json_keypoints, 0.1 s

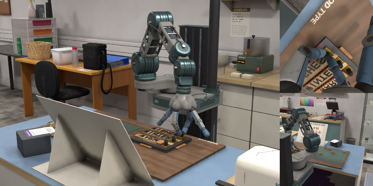R 404 315 59, 9 3 -100, 100 0 9, 11, tips 0 -15 158, 120 0 142, 0 15 158, -120 0 142. Base. Camera 1594 1189 585, -71 -66 -24, -68 73 -1
{"arm": {"points": [393.1, 311.1, 178.2, 387.9, 315.3, 57.3, 419.3, 315.3, 60.1], "thumb": [0.0, -15.0, 157.6], "index": [120.0, 0.0, 141.8], "middle": [0.0, 15.4, 157.6], "ring": [-119.8, 0.0, 142.0]}, "base": [0.0, 0.0, 0.000]}

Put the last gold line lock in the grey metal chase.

{"arm": {"points": [404.0, 311.1, 174.5, 395.6, 315.4, 54.4, 415.6, 315.4, 54.7], "thumb": [0.0, -12.9, 157.4], "index": [120.4, 0.0, 141.7], "middle": [0.0, 11.7, 156.5], "ring": [-120.2, 0.0, 141.8]}}
